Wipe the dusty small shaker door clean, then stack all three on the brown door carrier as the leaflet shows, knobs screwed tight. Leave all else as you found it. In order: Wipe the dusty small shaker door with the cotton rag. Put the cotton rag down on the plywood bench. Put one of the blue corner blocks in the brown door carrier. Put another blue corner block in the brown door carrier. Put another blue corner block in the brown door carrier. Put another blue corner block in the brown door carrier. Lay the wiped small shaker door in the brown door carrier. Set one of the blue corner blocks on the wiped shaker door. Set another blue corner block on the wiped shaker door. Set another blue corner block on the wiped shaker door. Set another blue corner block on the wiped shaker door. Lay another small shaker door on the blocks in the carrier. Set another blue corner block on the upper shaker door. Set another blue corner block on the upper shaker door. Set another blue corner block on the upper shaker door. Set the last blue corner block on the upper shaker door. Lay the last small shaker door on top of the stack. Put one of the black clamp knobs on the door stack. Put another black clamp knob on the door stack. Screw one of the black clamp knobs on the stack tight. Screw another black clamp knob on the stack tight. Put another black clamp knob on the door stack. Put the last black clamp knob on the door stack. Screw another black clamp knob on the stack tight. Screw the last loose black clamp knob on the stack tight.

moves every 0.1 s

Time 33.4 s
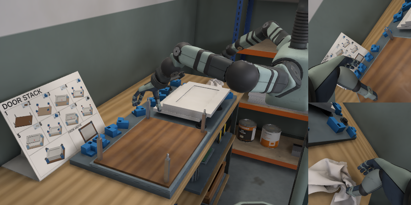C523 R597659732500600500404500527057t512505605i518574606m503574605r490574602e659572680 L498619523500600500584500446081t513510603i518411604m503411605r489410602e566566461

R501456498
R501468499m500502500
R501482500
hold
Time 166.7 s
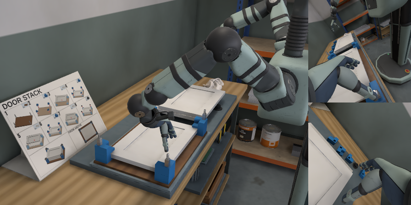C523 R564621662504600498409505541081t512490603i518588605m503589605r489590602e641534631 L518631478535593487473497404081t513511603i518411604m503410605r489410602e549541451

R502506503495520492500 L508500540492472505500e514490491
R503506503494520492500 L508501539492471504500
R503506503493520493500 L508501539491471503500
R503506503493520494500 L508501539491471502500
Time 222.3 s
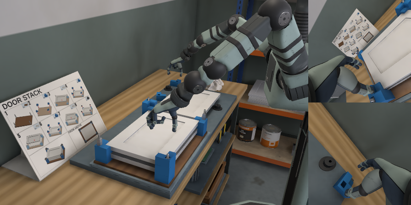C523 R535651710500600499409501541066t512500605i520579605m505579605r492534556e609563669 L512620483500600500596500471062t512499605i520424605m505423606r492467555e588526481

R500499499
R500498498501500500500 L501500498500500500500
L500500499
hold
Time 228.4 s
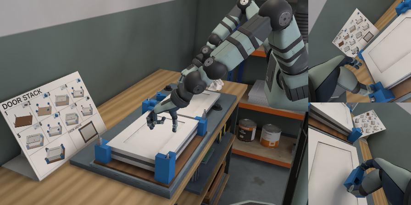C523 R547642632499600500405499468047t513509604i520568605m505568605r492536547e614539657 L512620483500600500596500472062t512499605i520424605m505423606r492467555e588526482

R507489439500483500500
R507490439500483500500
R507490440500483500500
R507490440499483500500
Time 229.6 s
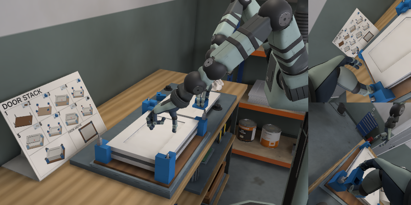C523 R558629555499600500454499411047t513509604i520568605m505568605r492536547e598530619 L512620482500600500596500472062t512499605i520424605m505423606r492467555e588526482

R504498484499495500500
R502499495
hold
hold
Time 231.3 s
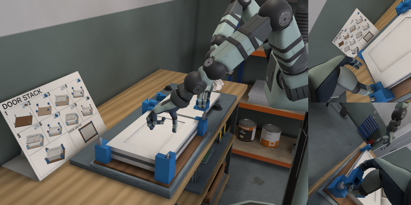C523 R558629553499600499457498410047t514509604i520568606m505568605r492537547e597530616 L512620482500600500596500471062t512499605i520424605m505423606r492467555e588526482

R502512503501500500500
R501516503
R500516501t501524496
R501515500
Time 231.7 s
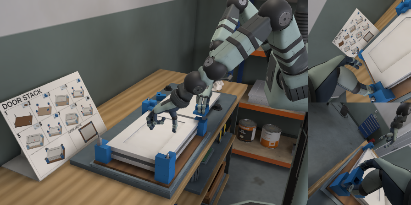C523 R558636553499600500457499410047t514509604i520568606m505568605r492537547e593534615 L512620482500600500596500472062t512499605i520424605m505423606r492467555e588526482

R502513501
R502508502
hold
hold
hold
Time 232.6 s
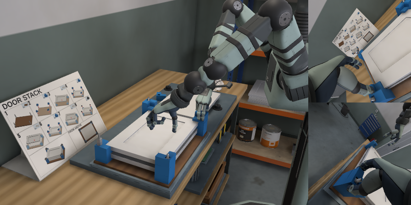C523 R558643553499600500457499410047t513509604i520569606m505569605r492537547e588539614 L512620482500600500596500472062t512499605i520424605m505423606r492467555e588526482

Rm500501500
Ri500501500m500501500
Rt500499500i500501500m500501500
Rt500497500i500503500m500503500
R501500501t500493500i500507500m500507500r500499502
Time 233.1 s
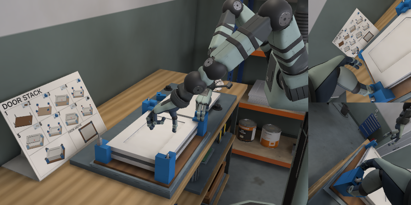C523 R558643553499600500457499410052t513507604i520571606m505571605r492537547e588539614 L512620482500600500596500471062t512499605i520424605m505423606r492467555e588526482

Rr500498505
Rt500497500i500503500m500503500r500498505
Rr500498505
Rr500499504
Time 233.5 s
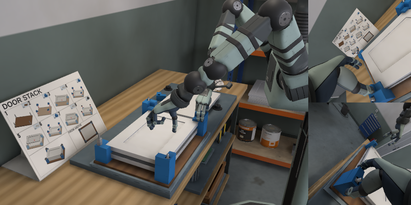C523 R558643553499600500457499410063t513501605i520577606m505577605r492534552e588539614 L512620482500600500596500471062t512499605i520424605m505423606r492467555e588526482

hold
hold
R499483507499502499500t499498500i500502500m500502500r500500501
R495470517499505498500
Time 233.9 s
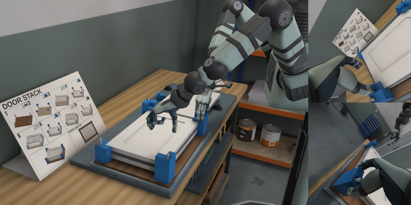C523 R558641554500600499456499410064t513501605i520577606m505577605r492534555e590537615 L512620482500600500596500472062t512499605i520424605m505423606r492467555e588526482

R487474536497511496500
R481489553495516494500
R476501561494519493500
R475508563494520493500
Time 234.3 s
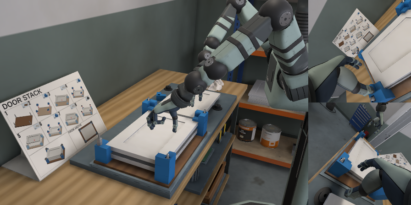C523 R549635573507599493437499422067t512500604i520579606m505579605r492534555e595536631 L512620482500600500596500471062t512499605i520424605m505423606r492467555e588526482

R476510562494520493500
R477510562493520494500
R477509562493520495500
R478510562492520495500
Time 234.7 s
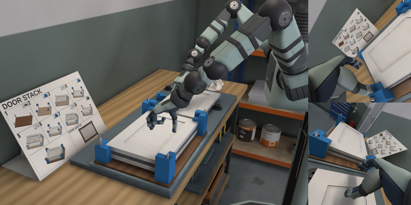C523 R539639596513597481419499441067t512499604i520579606m505579605r492534555e598544647 L512620482500600500596500472062t512499605i520424605m505423606r492467555e588526482

R478511562492520496500
R477511562492520497500
R477510561492519498500
R478510561491519498500
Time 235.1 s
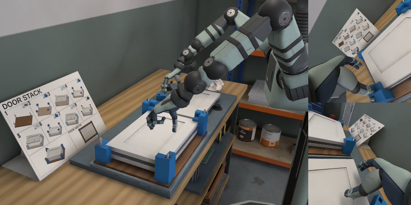C523 R526644625510593464404500471067t512499604i520579606m505579605r492534555e600555658 L512620483500600500596500471062t512499605i520424605m505423606r492467555e588526482

R478510560491520499500
R479511557492519499500
R484513545493515500500
R490514530495510501500
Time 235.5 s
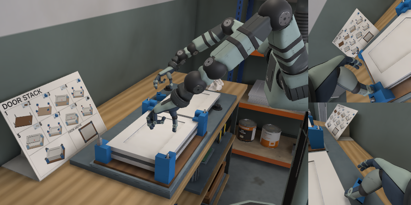C523 R516650648502588452400500497067t512499604i520579606m505579605r492534555e599569664 L512620483500600500596500471062t512499605i520424605m505423606r492467555e588526482

R495509515498506501500
hold
hold
hold
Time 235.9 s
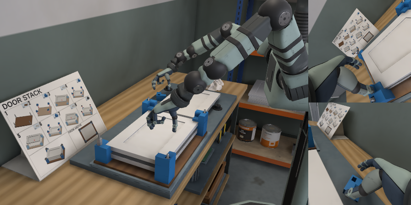C523 R514652652499587450400500503067t512499604i520579606m505579605r492534555e599573665 L512620483500600500596500471062t512499605i520424605m505423606r492467555e588526482

hold
hold
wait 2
R501499498
hold
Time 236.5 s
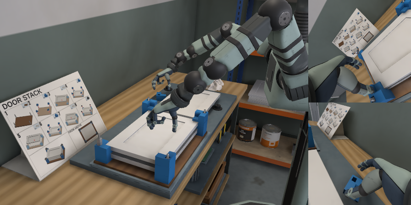C523 R514652652498587450400500503067t512499604i520579606m505579605r492534555e599572664 L512620483500600500596500471062t512499605i520424605m505423606r492467555e588526482

hold
hold
R501508498
R502517497
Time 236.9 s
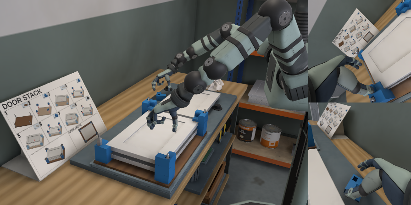C523 R515655651499587450400500503067t512499604i520579606m505579605r492534555e599573664 L512620483500600500596500472062t512499605i520424605m505423606r492467555e588526482

R502520497
R501519498500500500500
R501517499
R501513499
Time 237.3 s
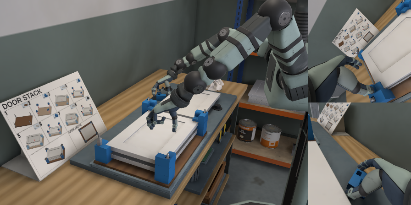C523 R515663651499587450400500502067t512499604i520579606m505579605r492534555e597579664 L512620483500600500596500472062t512499605i520424605m505423606r492467555e588526482

R501507500
hold
hold
Rt500502500m500498500
Rt500505500i500496500m500495500
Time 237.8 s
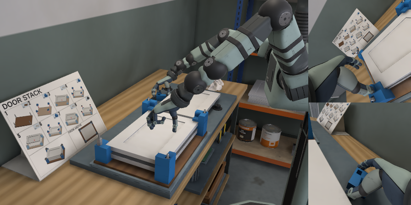C523 R514663651498587450400499503065t512500605i520579606m505578605r492533555e596581663 L512620483500600500596500471062t512499605i520424605m505423606r492467555e588526482

hold
Rt500505500m500495500
Rt500505500i500496500m500495500
Rt500505500m500495500
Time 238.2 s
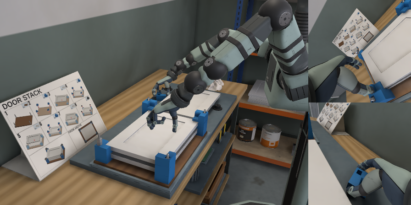C523 R514663651498587450400499503053t512507605i520573606m505571605r492533555e596581663 L512620483500600500596500472062t512499605i520424605m505423606r492467555e588526482

Rt500504500i500497500m500495500
Rt500504500i500496500m500499500
Rt500499500i500496500
Ri500496500
Rt500505500i500499500m500497499
Rt501515499i499495500m500493499r500501498
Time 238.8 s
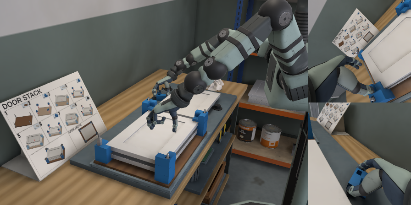C523 R514663651498587451400499503050t512507605i520570606m505570605r492533555e596581663 L512620483500600500596500472062t512499605i520424605m505423606r492467555e588526482

Rt502523497i499491499m500489498r500500497
Rt502524496i499489499m500488498
Rt501524495i499488498m499487497r500500498
Rr500500498
R502500499r500500498
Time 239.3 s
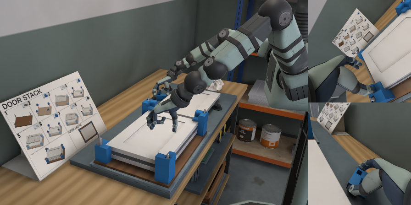C523 R514664651498587450400499502047t513510604i520569605m505569605r492534552e596581663 L512620483500600500596500472062t512499605i520424605m505423606r492467555e588526482

R503491500r500500498
R503481500
R501476500r500501498
R501479499
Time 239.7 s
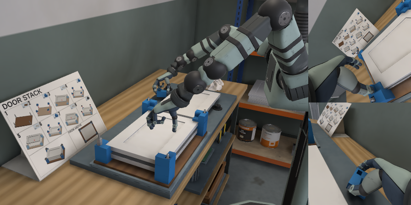C523 R515657651499587450400500503047t512510604i520569605m505569605r492534549e598576664 L512620483500600500596500471062t512499605i520424605m505423606r492467555e588526482

R501486499
R501493499r500501498
R501498500
hold
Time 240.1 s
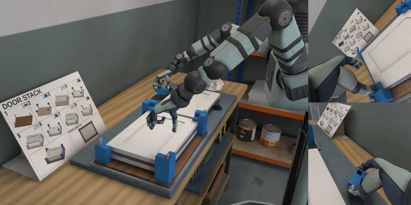C523 R515654651499587450400500503047t512510604i520569605m505569605r491535547e598573664 L512620483500600500596500471062t512499605i520424605m505423606r492467555e588526482

hold
hold
R497492484500502500500e500494498
R491484467500505500500
R487477452501506500500
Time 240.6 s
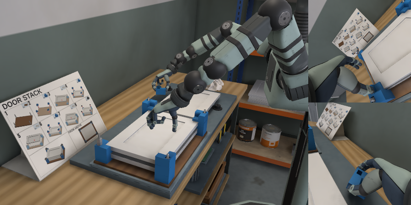C523 R513651644497586450400500506047t512510604i520569605m505569605r492535547e598570663 L512620483500600500596500471062t512499605i520424605m505423606r492467555e588526482

R485475445501507500500
R484474441501508501500
R485475443501508501500
R484474443500508500500
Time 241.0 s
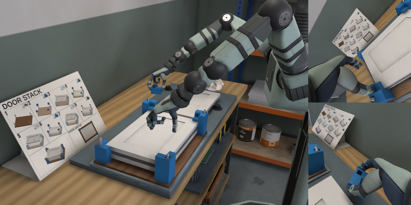C523 R506641620491587452401499517047t512510604i520569605m505569605r492535547e593559653 L512620482500600500596500472062t512499605i520424605m505423606r492467555e588526482

R484474443500508500500
R484473441501508500500
R485473441501508500500t500524496r500501500
R485473443501508501500
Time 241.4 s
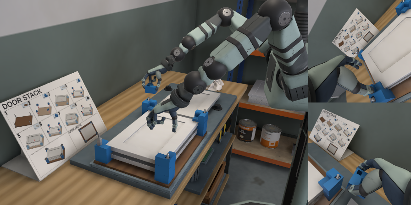C523 R500630595486588454404499529047t512510604i520569605m505569605r492536547e586551636 L512620482500600500596500472062t512499605i520424605m505423606r492467555e588526482

R485475443500508501500
R484480442500508500500
R485489445500507500500
R490506462501505500500
